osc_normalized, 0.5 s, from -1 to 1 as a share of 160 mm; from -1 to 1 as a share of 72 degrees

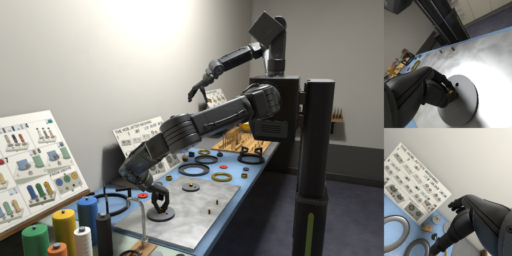R 479 -305 368, 0 0 -100, 100 0 0, 81, tips 13 -10 103, 18 89 104, 3 89 105, -11 90 102, -24 88 86. L 410 287 34, 0 0 -100, 64 77 0, 3, tips 22 -31 104, 20 -49 106, 3 -45 104, -9 -36 47, -18 -35 43. Base. Camera -52 1158 555, 35 -91 -21, -93 -36 0

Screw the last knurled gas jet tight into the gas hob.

[-0.001, -0.002, 0.000, 0.000, 0.000, 0.000, -1.00, 0.000, 0.000, 0.000, 0.000, 0.000, 0.000, 0.000, 0.000, 0.000, 0.000, 0.000, 0.000, 0.000, 0.000, 0.000, 0.000, 0.000, 0.000, 0.000, 0.000, 0.000, 0.58, -0.014, 0.066, 0.002, -0.001, -0.065, -0.003, -0.002, -0.070, 0.003, 0.000, 0.000, 0.000, -0.002, 0.006, 0.012, 0.000, 0.000, 0.000]
